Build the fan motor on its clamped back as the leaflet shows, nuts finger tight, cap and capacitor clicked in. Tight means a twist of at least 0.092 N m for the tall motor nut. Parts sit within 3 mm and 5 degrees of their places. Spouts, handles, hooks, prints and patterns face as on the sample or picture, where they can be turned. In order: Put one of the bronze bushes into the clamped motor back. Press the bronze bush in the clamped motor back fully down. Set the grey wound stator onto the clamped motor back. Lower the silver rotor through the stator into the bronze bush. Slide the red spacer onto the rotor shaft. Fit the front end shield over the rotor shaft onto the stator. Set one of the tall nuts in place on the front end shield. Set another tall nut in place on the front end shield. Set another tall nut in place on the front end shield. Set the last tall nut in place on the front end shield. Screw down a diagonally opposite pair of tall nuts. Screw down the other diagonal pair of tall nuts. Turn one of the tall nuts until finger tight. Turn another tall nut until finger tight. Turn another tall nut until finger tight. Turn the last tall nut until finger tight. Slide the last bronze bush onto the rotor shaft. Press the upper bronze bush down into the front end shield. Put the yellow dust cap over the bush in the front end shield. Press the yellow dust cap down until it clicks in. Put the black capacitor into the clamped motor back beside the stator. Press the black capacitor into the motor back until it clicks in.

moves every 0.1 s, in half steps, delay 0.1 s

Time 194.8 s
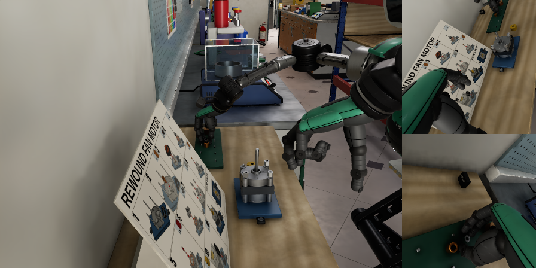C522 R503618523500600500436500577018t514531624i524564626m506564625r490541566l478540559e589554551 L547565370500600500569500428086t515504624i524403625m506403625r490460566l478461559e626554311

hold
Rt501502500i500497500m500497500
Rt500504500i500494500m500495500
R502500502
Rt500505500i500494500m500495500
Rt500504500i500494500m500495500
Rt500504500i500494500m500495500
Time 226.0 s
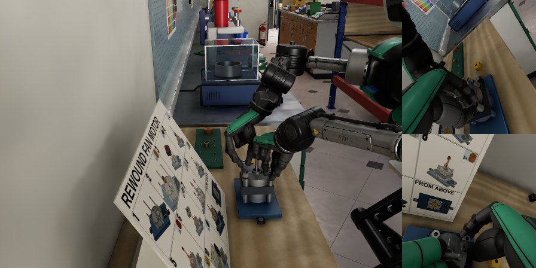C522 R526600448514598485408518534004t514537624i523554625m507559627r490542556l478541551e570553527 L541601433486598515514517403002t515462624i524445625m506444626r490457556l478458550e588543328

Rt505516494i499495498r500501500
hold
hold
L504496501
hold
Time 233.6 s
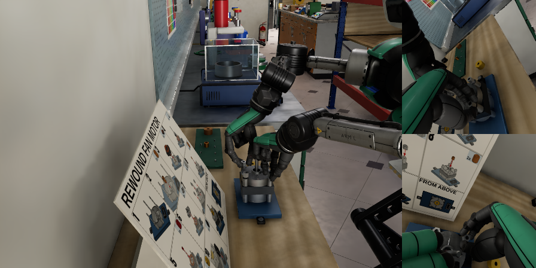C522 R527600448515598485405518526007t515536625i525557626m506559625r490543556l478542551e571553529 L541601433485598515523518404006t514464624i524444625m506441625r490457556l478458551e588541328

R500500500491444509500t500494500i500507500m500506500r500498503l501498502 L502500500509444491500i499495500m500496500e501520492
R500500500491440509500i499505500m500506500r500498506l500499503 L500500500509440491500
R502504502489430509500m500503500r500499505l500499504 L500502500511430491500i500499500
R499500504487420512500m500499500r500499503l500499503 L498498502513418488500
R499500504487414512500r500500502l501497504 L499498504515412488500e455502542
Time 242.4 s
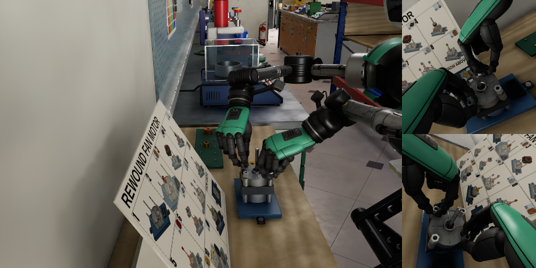C522 R526600449515598485443496418001t514539624i524555625m506555624r490540563l479539557e581564542 L541602433486598515599515493000t516460623i524444625m504446624r490460561l479460555e575541342

R502498498513592488500i497488495m499487494r500500497l501500498 L498496498488590516500m501509495r500499497l500499498e556504436
R502498498511584489500r500500497l500500498 L498498500490584513500
R500498498511576489500 L500498502489578511500e534478480
R500498498511572489500r500501497l500500498 L500498502489574511500t501475488i495515493r499499498l500499498
R500498498511566491500 L501496504491566511500
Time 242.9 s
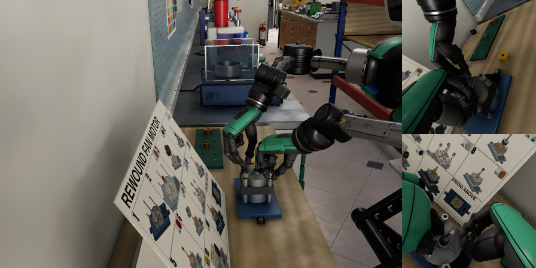C522 R527600448515598485404511475000t514539624i524554624m504553624r490540559l479540554e579555540 L541602433486598514568520429000t516459623i525445625m505446624r490459558l479459553e588540328

R498498498509558493500 L501496504493558509500e500492502
R498496500509554493500m501490495r500501499l500501499 L500496502493554509500i496516493r500499499e492526499
R500496500509550491500 L501496504493550507500e485546496
R498496500505532493500 L502496504497532504500
R500496500502512498500m501489494r499501499l500501499
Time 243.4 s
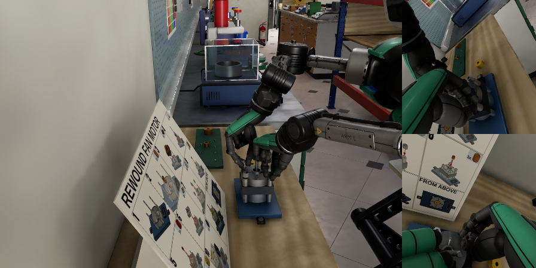C522 R527601448515598485407519532000t514539624i524553624m504553624r490541557l478541552e571552529 L540602432486598515517517403000t516460623i525445625m505446624r490458556l478459551e588541328

hold
hold
Rt503521491i497492497m500491496 Lt501481492i496511495m500507496
R500496500500496500500t501508498i499497499m500497499 L502496504502498500500t500493498i498504499m500503499
R500496500498486502500t500499500i500501500m499500500e505496507 L502496504504486498500t500501500i500499500m500499500
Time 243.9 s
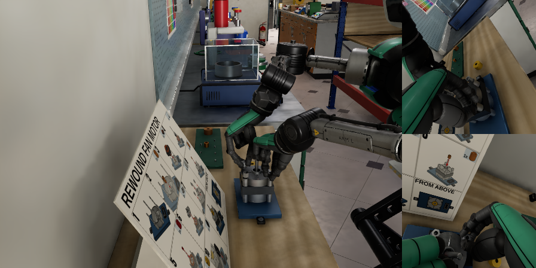C522 R527601448514598485408519534000t515539624i524554625m505553624r490542556l478541551e571552528 L540602432485598515515517403000t516460623i525446625m505446625r490457556l478459551e588543328

R500498500496472502500m500501500 L502498504503472496500t500501500i500499500m500499500
R500498500495456505500t500499500i500502500m500502500 L504500503505458493500t500501499i500498499m500498499e506488499
R500500502493446507500t500498500i500502500m500503500 L504500501507446491500t500501499i500498499m500498499e505510491
R500500502491442509500t500494500i500506500m500507500r500499502l500499501 L502500502509440491500t501504500i500493500m500494500r500501501l500501501
R500500500489436509500t500493499i500507500m501509500l501498503 L502500502511434489500t501506500i499493501m501493500r500503503l500501504
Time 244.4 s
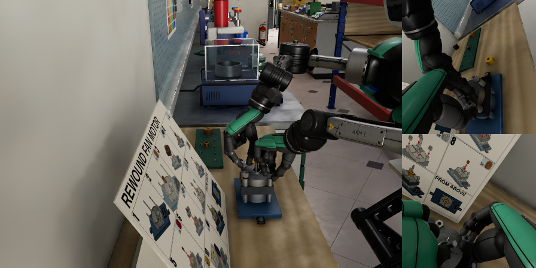C522 R527600448515598486401515499006t515535625i525557625m505556624r490542556l478541551e574553534 L541602433485598514548520414006t515464623i525443624m505442625r490458556l478459551e589542327

R500498500487424510500t500495499i499506500m501510501r500499506l501498506e531516540 L500498502513424488500t500506501m501493500r500502506l500501503
R500500502487416512500t500498500i499503500m501505501 L498498502513414488500t500503500m501497500l501501506
R501500504486412514500m501500501l500500503 L500498502515410488500i499500500r500500503l501501504
R499502504485408512500r500500502l500500502 L500500502514408486500m500501500r500500502l501501504
R496500502485406512500t500501500r500500502 L498500502512406486500r500500502e434492581
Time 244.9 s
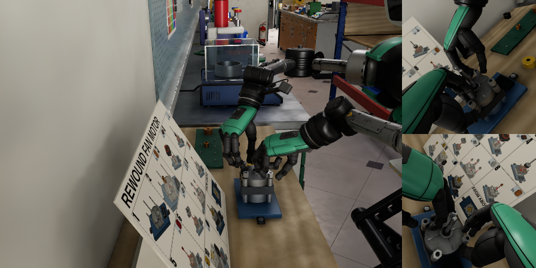C522 R527600449514598486428501431020t515530624i524564625m506565625r490541562l478539557e582559543 L541601433486598516594518472018t516469624i524437626m506436625r490460562l479461558e582545332

R498500500486406514500l501500502e482550472 L498500500512404486500t499500501r500500502
R500502500486404514500r500500502 L500500500512402484500r500500502l500500501
R500502500484398514500 L502500502514398482500r500500502e451502591
R498500498486410514500l500500501 L502500502512410484500e466488581
R500498498491448509500r500499501 L502500500505450493500
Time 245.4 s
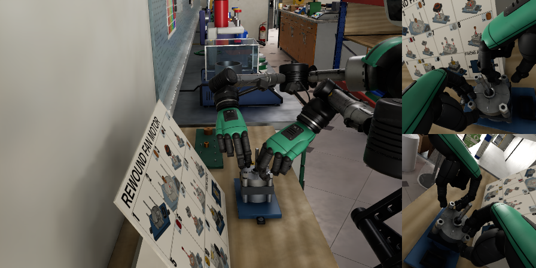C522 R526600449515598485509484402018t515530624i524564625m506563625r490541565l479539559e576569535 L541601434485598516581503558018t515469625i524437625m506436625r490460565l478461560e567545354

L502500500500484498500
hold
L502498500
hold
Rt500501500m500498500 Lt500497500i500502500
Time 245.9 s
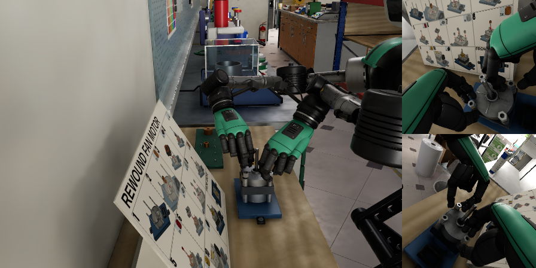C522 R526600449514598485523482404018t515530624i524564625m506563625r490540566l478539560e573570530 L541601434485598515572501569018t515469625i524437625m506436625r490460566l479461560e565543360

Rt500504500i500497501m500495500 Lt500494500i500505500m500504501
Rm500495500 Lt500494500i500505500
R500500500502502500500t500504500i500496500m500495500 L502500500500502500500t500494500i500506500m500505500
Rt500504500i500494500m500495500 Lt500494500i500506500m500506500
Rt500504500i500494500m500495500 Lt500499500i500501500m500506500
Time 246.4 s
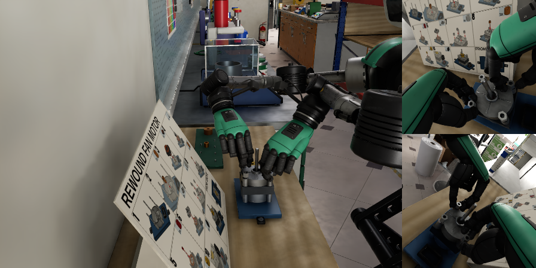C522 R526600449514598485522482404011t515534624i524561626m506559626r490540566l478539560e573570530 L541602434485598515573501569008t515464625i524442626m506440626r490460566l479461560e565543360

R500498500500502500500t500504500i500495500m500500499 L500500500500502500500t500498499i500502499m500501500
R500498500500508498500t500503499i499497499m500497499 L500500500498508500500t501486495i498506497m500504497r500500499l500500499
R502500502502516498500t501514495i498493497m499492496r500500498l501500498 L500500500496516502500t502475491i497512496m499508495r500500497l501500497
R502500500507548493500t502521491i497490495m499488494r500500497 L500498500493548507500t502475490m499509495e518486463
R502500500513584488500m499490495l501500497 L500498498488584514500t503475489i498512495m499509495r500500497
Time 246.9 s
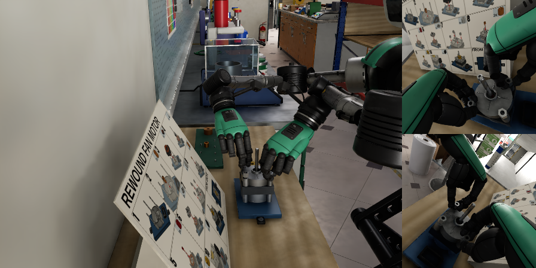C522 R526600449514598485512484402004t515537624i524556625m506555625r490540565l479539559e574570531 L541602434486598514580503560002t515461625i524444625m506443625r490460564l479461558e566543359

R502498500514600486500r500500497 L499498496486600516500t503473488i498512495m500511495r500500497l501500497e549492411
R502498500514600486500t503521491i498489495m500490495r500500497l501500497 L499498496486600516500t504471486i497514494m500512494
R502498500514598486500t503524489i498488495m500488494 L498498498486598516500t504471486r500500497e563506409
R502498498512596486500t504526488i498487495m499487494r500500497l500501498 L498498498486596516500r500499497l500500498
R502498498512594486500r500501497l500500498e489464489 L498498500486594516500i496516493l500500498e561504438
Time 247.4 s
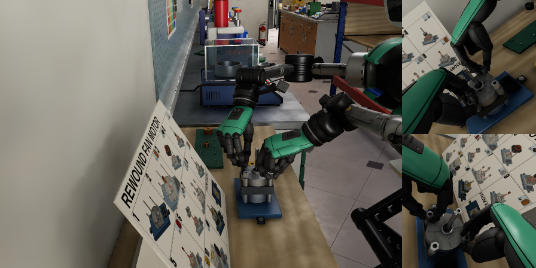C522 R526600448514598486429500429003t514538624i524555625m507555625r490540561l479539555e582563543 L541602433486598514595517475000t516459624i525444626m505445624r490460560l479461554e578542338

R502500500512586486500t506527487l500500498e486478488 L498498500488586514500e547490460
R500500500513578488500i497491496r500501498l500501498e472476467 L498498502490578513500i495515493r500499498l500499498e531476476
R500500500513572488500 L499496504491574511500
R500498500511566491500 L497496504493566511500
R498498500509558491500t504525488i497489495r500501499l500501499 L495494507493558511500i496511495r499499499l500499499
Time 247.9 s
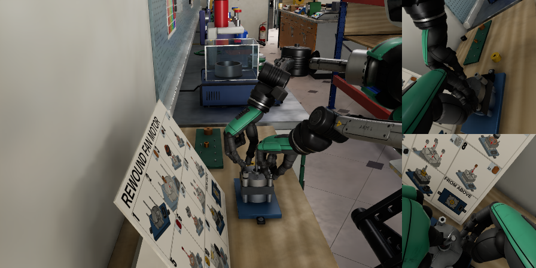C522 R527600448514598485401514495000t515539623i524554625m504553624r490541558l478541552e577556538 L541602432486598514551519416000t519455623i524447624m505447623r490459557l479460552e589539328

R498498500509556491500e472482453 L497494506493556511500e488520503
R500498500509548493500 L497494508495550509500e484538500
R500498500505528495500r500501499 L499494508497530506500e490530501
hold
hold
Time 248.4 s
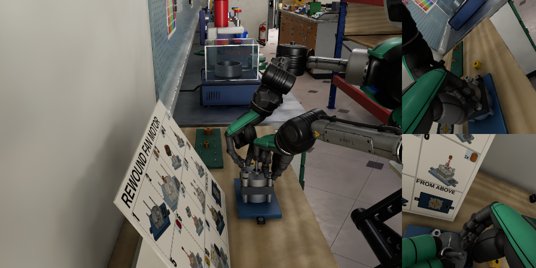C522 R527601448514598485408519534000t515539623i524553624m504553624r490542556l478541552e571553528 L541602432486598515515517403000t520455623i524446625m504448623r490458556l478459551e588543328

Rt503525489r499501499l500500499
Rt502515494i498494497m501493496r500501500 Lt498485493i498509496m501505497r500499500
Rt500504499i500499499m500498499r500500501l500500501 Lt499496498i499502499m500501499r500499500
R500498502498496500500t500499500i500501500m500501500r500499500l500500501 L501496510502496500500t500501500i500499500m500499500r500501500
R500498502498484502500t500499500i500501500m500501500 L501496508504484498500t500501500i499498500m500498500r500501500
R500500502497468504500t500499499i500502500m500502500 L501496508506470497500t500501500i500496501m500497500
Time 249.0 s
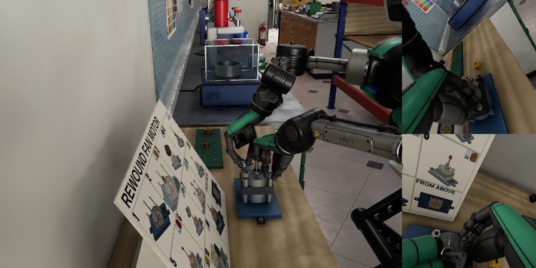C522 R527600448514598485407519533002t514537624i524555624m503554625r490542557l478541552e571553528 L541602432486598515516517403000t521457623i525447625m504448623r490458556l478459551e588543328

R501500504493454505500t500498499i500502500m500502500 L501496508505456495500t500501500i500495501m500497500
R501500504491446507500t500495500i500506500m500507500r500500502l501500501 L501496508507446493500t498508500i500490501m500491501r500501502l500501501e501504496
R500500502491444507500t501493501i500507501m500509501r500499504l500500503e517510524 L499496508509442493500t495512501i500488501m501488502r500501506l500501503e498522496
R498500502491436509500t501495501i499507501m502509501l501498505 L499496506511434491500t495510501i500486501m502486502l501502504
R499500504487424512500t500498501i500503501m503504501r500499506l500499503 L499498506513424488500i499492501m502488502l501501506
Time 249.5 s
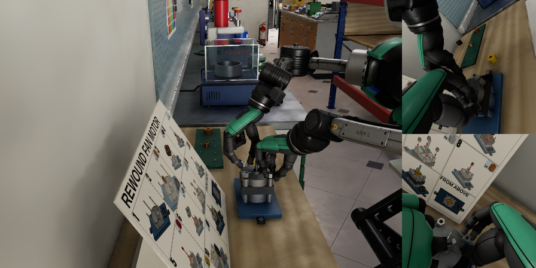C522 R527600448515598486401514492013t515532624i524561625m503560625r490542558l478541553e576556536 L541602432486598514554520418008t519464623i525440625m504442624r490460558l478460552e589543327

R501500504485416512500m503500500l501498504 L499496504515414488500i499500500m502497500r500500502
R501500504485412512500i500499500r500499504 L501498504515410488500t499501500i500503500m501503500r500500502l500501503
R498500502486408514500r500500502l501499503e509524507 L500498502515406488500i500504500m501505500r500500502l500500502e440492568
R496500502486404514500r500500502 L500500502514404486500m500504500r500500502
R498500500486402514500r500500502 L498498502514402486500r500500502
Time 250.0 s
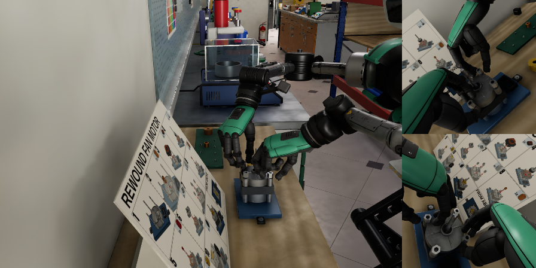C522 R527600449515598486435499424018t515530625i524563625m507564625r490540564l478539558e582562543 L541602433486598516597517483019t516469624i524436625m506435625r490460564l478462558e579545336

R498502500486400514500 L500502502514398484500r500500502l500500501e442502596
R498500500484396516500 L500500500514396482500e454494595
R500500500485416512500 L500498500510416487500e471480574
R502502498493458505500 L502498502503458494500
R502498498498488502500 L502498502500488498500
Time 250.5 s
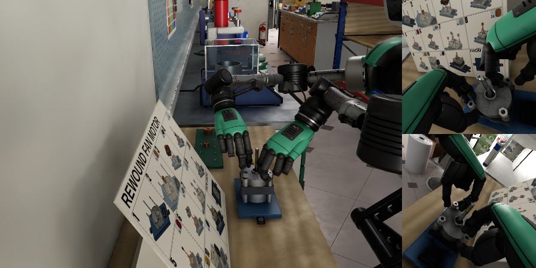C522 R526600449514598485512483402018t515530625i524563625m507564625r490540566l479539559e574569531 L541602434486598516579502561018t515470624i524436626m506436625r490460566l478461560e566543359

hold
hold
R500500502t500506500i500495500m500495500 Lt500496500i500506500m500505500
R500500502502502500500 L500498500500502500500
Ri500495500m500495500 Li500506500m500505500
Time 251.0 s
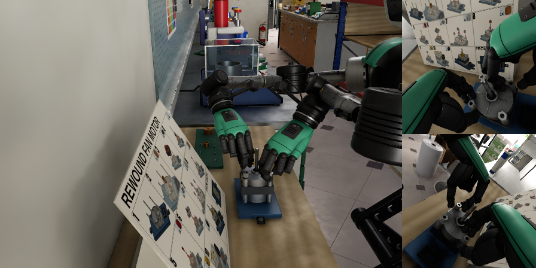C522 R526600449515598485523482404017t515531625i524562625m507563625r490540566l479539559e573570530 L541602434485598515572500569017t515469624i524437626m506437625r490460566l478461560e565543360

Rt500505500i500495500m500495500 Lt500496500i500506500m500505500
R500500500500502500500t500505500i500495500m500499500 L500498500500502500500m500505500
R500500500500504500500t500500499i500494500 L500500500t499496500i500501499m500505500
R500500500502508500500t501507498i499497499m499496498 L502500500498508502500t500494498i499505498m500503498
R502500500504520498500t502517494i498493497m499490496r500500498l500501498 L502500500497522504500t502483494i497510496m499507496r500500497l501499498
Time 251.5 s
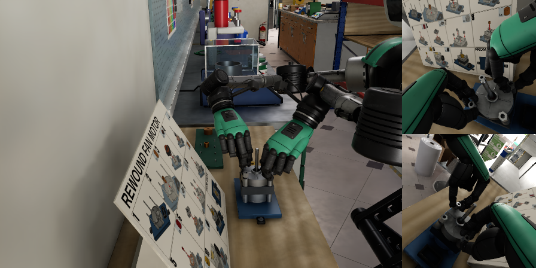C522 R526600449515598485521482404006t515536625i524556626m507559626r490540566l479539559e573570530 L541601434486598515573501568006t515465625i525444626m506444626r490460566l478461560e566542360

R500500502509556493500t503524491i497491495m499487494r500500497l501500497 L502500500491556509500t503476489i496515494m499511493
R502498500513590488500t503522491i498490495m500490495e538476562 L502500500486588514500t502481492i497512495m499509495r500500497l501499497e537488427
R502498500514602486500t503522491i497488495m499490495r500500497l501501497 L502500498484600514500t502480492i498512496m500511495r500500497l501500497
R502498500512600486500t503525489i497487495m499488495r500500497l501500498 L502500498486598514500t501478490i497514494m500512494r500500497e559498406
R502498498512596486500t504528487i496486494m499487494l500500498 L500498498486596514500t500476489i496516493m500513493r500500497l500500498
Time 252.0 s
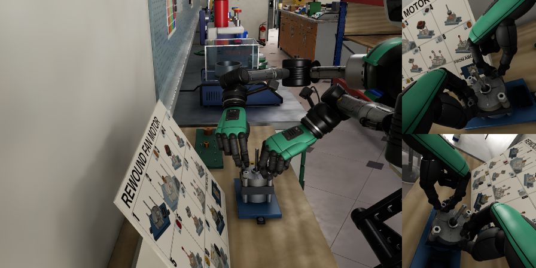C522 R526600449514598486464492407002t515539624i524555625m506556625r490540563l479539556e580565541 L541602434486598514598512516001t517461623i524445626m506445625r490460563l479460557e572541346

R500500500512596484500r500500497l500500498 L500498500486596516500t499475489i495517493m499512494r500500497l500500498
R500500500512594484500t505526488i497489495l500500498 L502500502488592514500t498476489i496518492m499510494l500500498e555506443
R500500500512586486500t506526489i498490496m499488495r500501497l500501498e486482488 L502500502489584511500t497476489i496519492m499508495r500499497l500499498e544486464
R500502500511578489500t508527488m499486494l500501498e471476465 L502500502489576511500
R500502502511572489500t509528487m499485493r500501498 L501498504489570511500t499478489i494512494m499510494l500499498e516472496
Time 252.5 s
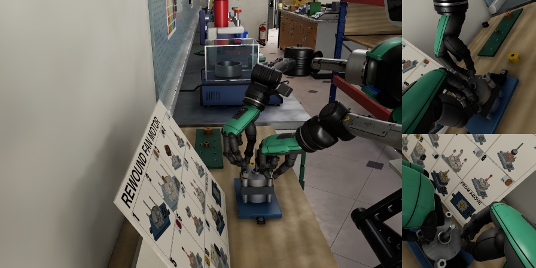C522 R527600448514598485406508466002t511539624i523552624m507558625r490540559l479540553e580557541 L541602433486598514574520436000t520458622i526448625m506448624r490460558l479460553e587541329

R500502500511562489500t509529486i497490496m499485493l500501499 L499498504491562509500
R500502500509556489500r499501499l500501499 L497496506493556509500i497504498r500499499l500499499
R500502500507554489500t509530486 L495496507493554509500e488524502
R500502502505546491500t510529486i497491495r500501499 L495496507495546509500e486542498
R502502502503526494500 L497496506497526504500t503480490i499506497r499499499
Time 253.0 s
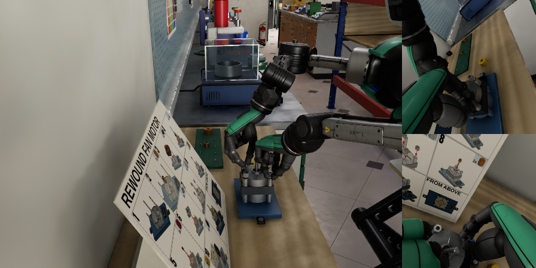C522 R527600448514598485403516518001t511539624i524551625m508558625r490541557l478541551e572552530 L541602432486598515531518407000t516456621i522455622m503447624r490459557l478459551e589539328

L497496508
Rt510529486r499502499 L497496510500502500500
Lm502512494r500499500
L499496508t503479490
hold
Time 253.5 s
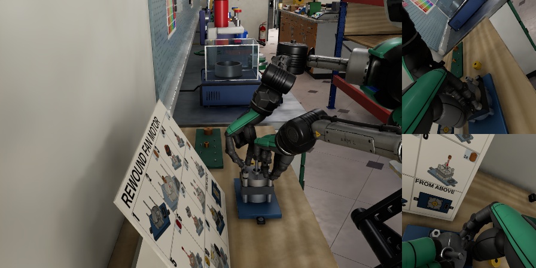C522 R527600448514598485408519534001t513539624i524553624m507557625r490543556l478542551e571552528 L541602432485598515514517403000t515456622i522456622m503447624r490458556l478458551e588543328

Rt508526488i497490496m498486493
Rt504512496i498496499m499494498 Lt503484493i499500500m501503498r500500501l500500501
R500500502498498500500t499500500i500501500m501500500 L502498512500498500500t501498499i501491503m501494502r500502504l501501504
R500500502498490502500t499499500m501502501 L502498512502490498500t500511502i502482504m501485504r500502508l501502506
R500502502496476502500t500498500i500501499m501503500 L502498512503478496500t500514502i503480504m501482505r500501504l501502507
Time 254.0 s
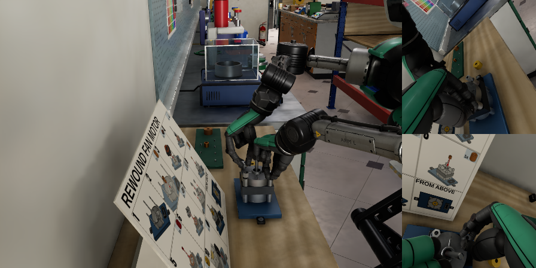C522 R527600448515598485408519534002t514539624i524554625m506557625r489543556l478542551e571552528 L541602431485598515515518403000t515456622i521458621m505455620r490457557l478458552e588543327

R500502502495462505500t500498499i500502499m501503500 L502498512505462493500t501514503i503475506m501479506r500500502
R498502502491450507500t500497500i500504500m501505500 L502502514507450491500t502508502i504472507m502479506r500500502e500498500
R499500504489442507500t501494500i500508501m500508501r500498504l500499504 L502502514509444489500i503469508m502481506e494520497
R499502504489438507500i500508501m500508501r500499503l500499503 L500502514509440489500i504465508m503484504
R499502504489430509500i499505501m499506501r500498507l501498506e529514539 L493500511509428489500i504464508m502496501r500500502
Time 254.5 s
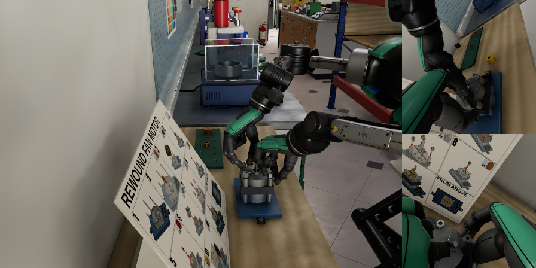C522 R527600448515598485401514497012t513534624i525559625m507563625r489543556l478541551e575555536 L542602432486598515549520415012t515470624i521453619m506432626r490459564l479461559e590542326

R497502504487420512500i499501500m499500500r500499504l500499503 L495502507513418488500i501491501m500504499
R496500502487414512500m500496500r500500504l500500503 L492500503515410488500i499511499m499505499r500501501
R496500502486410514500r500500502l500500502 L496500502514406486500i499516499m498507499r500501501
R498498502486406514500r500500502 L498498502514404484500i498515498m499505499e433490579
R498498502486404514500m500499500r500500502e487544479 L501498504514402484500i499508499
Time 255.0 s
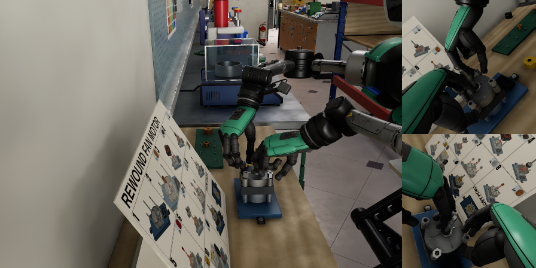C522 R526600449515598486429501430018t514530624i524564625m507564625r490541563l478540557e582560544 L541602433485598516595518474023t515470624i524430626m507434626r490460566l479461559e581545334

R498500502484402514500r500500502l501500501 L500498502512400486500i500503500
R498502502484396514500 L500500502514396484500e446504596
R498500498484400514500r500499501 L500498502514400484500i500499500e461486590
R500498498489436509500l500499501 L500496502507436491500
R502500500497476504500 L502496500502474498500
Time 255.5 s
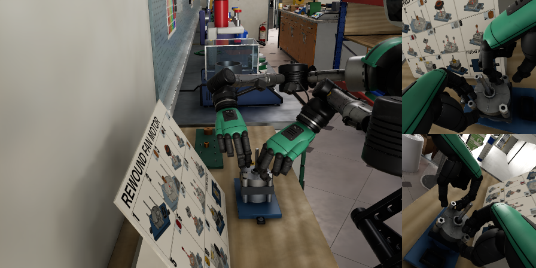C522 R526600449515598485512483402018t514530624i524563625m507563625r490541566l479540559e574570532 L541602434486598516579502561018t515470624i524437626m506436625r490460566l479461559e567543357

hold
Rl501500500
Rt501503500i500498500m500497500 Lt500497500i500502500m500503500
Rt501505500i500496500m500495500 Lt500495500i500504500m500505500
Ri500496500m500495500 L500500500500502500500i500504500m500505500
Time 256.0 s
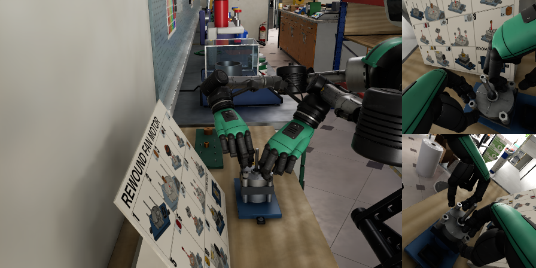C522 R526600449515598485523482404017t515531624i524563625m507563625r490540566l479539560e573570530 L541601434485598515572501569017t515469624i523437625m506437625r490460566l479461559e566543360

R500498500500502500500t500504500i500496500m500495500 Lt500495500i500505500m500505500
Rt500504500i500496500m500495500 L500500500500502500500t500496500i500505500m500505500
R500500500502502500500t500502500i500496500m500499500 Lt500497500i500505500m500505500
R500500500502502500500t500499500 L500500500498502500500t500495498i500503499m500502499
R502500500502508500500t501511496i499495498m499493496r500500499l500500499 L500500502498508500500t502484494i498507497m499506496r500499498l500500498
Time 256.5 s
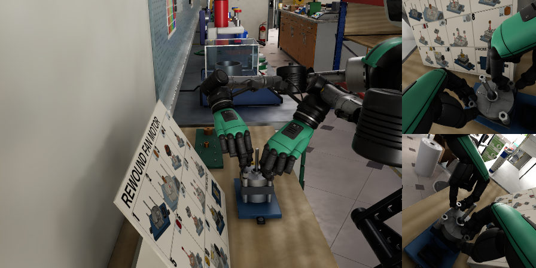C522 R526600449515598485522482404008t515535625i524558626m507558626r490540566l479539560e573570530 L541601434485598515573501568006t515465625i524442626m507444626r490460566l479461559e566543360

R502500500502522498500t502522491i498491496m499488494r500500497l500500497 L500500502496522502500t503473488i497512494m499511493r500500497
R502500500507556491500l501500497 L500500500491556509500t504471487i497514494m499513493l501500497e521484455
R502500502514590486500r500500497 L502500498488588514500r500500497
R502498500516600486500t502521492i498492497m499488495r500500497l501501497 L502498498486600516500r500500497l501499498e551492409
R502498500514598486500t502523490i498490496m499486493 L500498500486600516500t501474488l500500498
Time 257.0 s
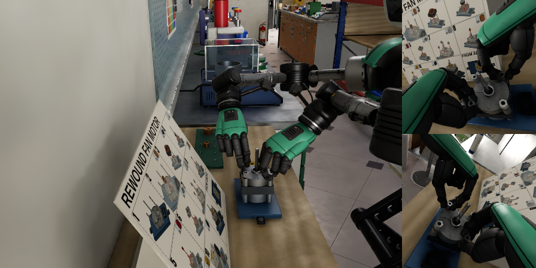C522 R526601449515598486482489402004t515538623i524556625m506557625r490540563l479539557e578568538 L541602433486598514593508535002t517461624i524443625m506445625r490460563l479460557e570541351

R502500500512598486500t503526488i498489495m499484492r500500497 L500498500486596516500i497514494r500500497l500500498
R500500500512598486500t503527488r500501497l500500498 L500498500486596516500e563510425
R500500500512592486500i498491496l500500498 L500500502486592514500t498475488i497515493m499509495r500499497l500499498
R502498500513584488500m496483491r500501497l500500498e486486488 L500498502487584512500e544488464
R502498502513578488500e471478465 L500498502489576511500e530474482
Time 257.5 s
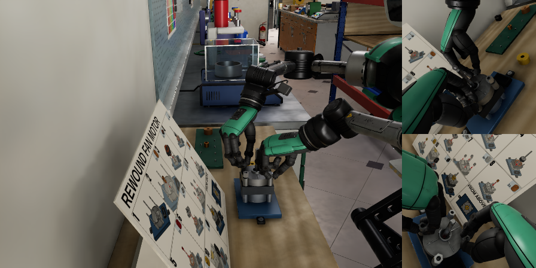C522 R527601448515598485412506452003t515538624i524553624m510558626r490541559l479540553e581560542 L541602433486598514583520448000t519459623i525443625m506448624r490460559l479460554e585542330

R500498502511570489500t504525489i498494498m497483492r500501498l500501499 L500498502491570511500t497478489r500499498l500499498
R498500502509562491500t504521491i498495498m501485493l500501499 L498498502493562511500t500477489i496510496m501509495
R498498500509556491500t504517493i498496498m501486493r500501499 L497496504493556509500
R500500498509554491500t504521491i498494497r500501499l500501499 L497496506491554509500r499499499e488520502
R500500500507546491500t505526488i498492496m497482490 L499496508493546507500i496510496m500508496
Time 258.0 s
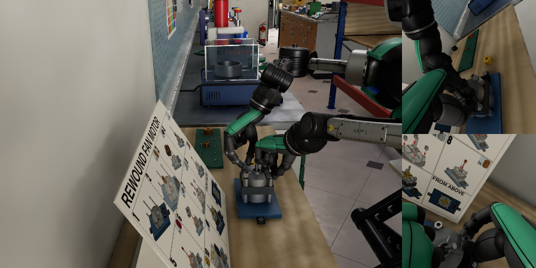C522 R527601448514598485402516513004t514538624i524554624m508559626r490542557l478541551e573556533 L541602432486598515536519409000t520455622i525447624m505450622r490459557l478458551e590537328

R502498502503526494500t506527487i498492497m498481490 L501498508497526504500
L501498510
R499498504t505526488i497490496m503491495 L501498510500502500500
Ri497488495m501498499 Lt497480490i497514495r500499500
Lm500499501
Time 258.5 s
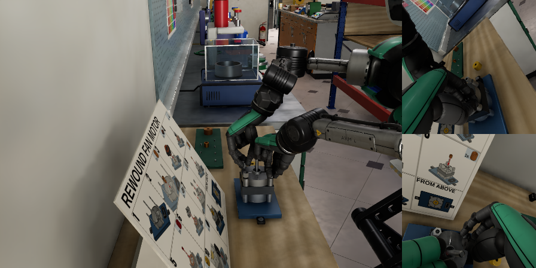C522 R527600448514598485408519534000t515542622i524556625m504544619r490543556l478542551e570555527 L542602432485598515514518403000t522453621i523446625m505459618r490458556l478458551e588542328

Rt503522490i497487495l500500501 Lt497482491i498512495m500498502
Rt502511495i498493497m500506503r500500503 Lt496493496i498505497m501491504r500501502l501501502
R493502505498494500500t500496500i499502499m501515505r500499504l501498505 L495498505500494498500t494509502i499496499m501482507r500502506l500501503
R493502505496482502500t499488502i500506500m501519506r500498508l501498508 L495498505502482498500t494517503i500493500m501478508l501502507
R495504505495466505500t499487502i500506500m502522507r500499504 L497500506503468496500t493517503i500493500m501476508l500501504
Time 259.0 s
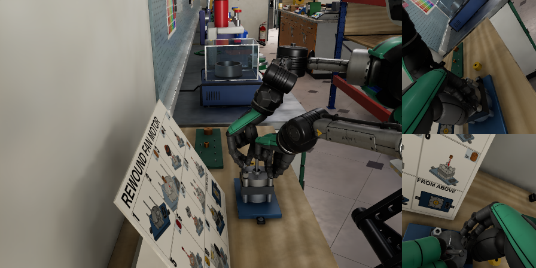C522 R527600448514598485407519533000t516542622i524558625m505544619r490542558l478541552e571554528 L541602432485598515516518403000t521454621i524443625m505458618r490458558l479459553e588542328

R495504505493452507500t499489502i500506501m502524509e521506540 L501502508507454491500t494514502m501474509r500500502e503494496
R494504503491444507500t500496500m502526509r500500502 L501502510509446489500t498505501i499497500m501472509r500500502l500500502e499522492
R498506498491440507500i500501500m502521506 L505506505509442489500t500501500i500499500m501479506r500500502l501501503
R500498498489432509500t500501500i500499500m500499500 L500500500509434491500t501498500m500496501r500500502
R500500500487422510500m499492499r500500502 L496500499511420489500i500501500m499499500r500500502
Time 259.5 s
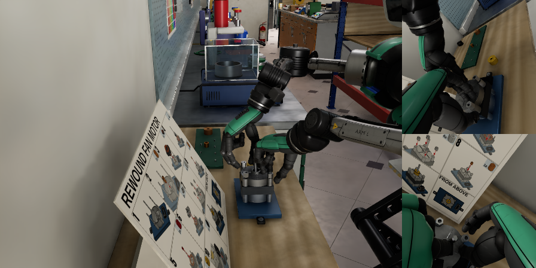C522 R526600449514598486401513491024t515529624i524565625m507572627r490541564l479540559e576556537 L542602433486598515554521419023t514471625i524436625m507430627r490459564l479461558e589543327

R496500502487416512500i500499500m499490498 L490500501514412486500m498502499
R495502505485410512500 L495500505514408484500m500506499e444496553
R499500504485406512500 L499500504514404484500m500507498
R498498502484404514500 L500498502512402486500e432486585
R498498500484404514500 L500498500512402486500
